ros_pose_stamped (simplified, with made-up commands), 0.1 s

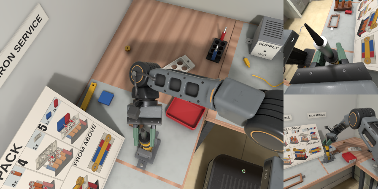R 573 12 174, -25 85 -47, 96 27 -1, 33. Camera 480 141 828, 21 -36 -91, -94 -34 -8
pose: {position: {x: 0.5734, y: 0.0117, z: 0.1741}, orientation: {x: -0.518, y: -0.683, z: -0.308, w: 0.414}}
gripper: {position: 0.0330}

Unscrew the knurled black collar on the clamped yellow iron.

pose: {position: {x: 0.5730, y: 0.0127, z: 0.1760}, orientation: {x: -0.512, y: -0.687, z: -0.304, w: 0.416}}
gripper: {position: 0.0480}
